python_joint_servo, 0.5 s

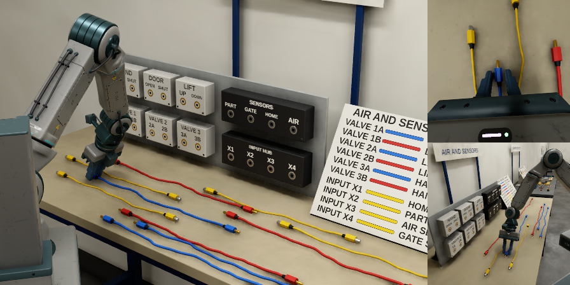R joints 56 39 27 114 31 24 -101, 528 -194 16, 40 30 -87, 61 -79 1, 24. Torso joints 475. Base. Camera -1398 -139 847, 91 -19 -36, -21 -98 -1
arm.servo_j([0.978, 0.675, 0.471, 1.994, 0.535, 0.417, -1.766])
arm.gripper.move(0.024)
torso.move(0.475)
base.move(0.000, 0.000, 0.000)

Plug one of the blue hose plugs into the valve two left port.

arm.servo_j([0.975, 0.643, 0.468, 2.000, 0.544, 0.430, -1.737])
arm.gripper.move(0.000)
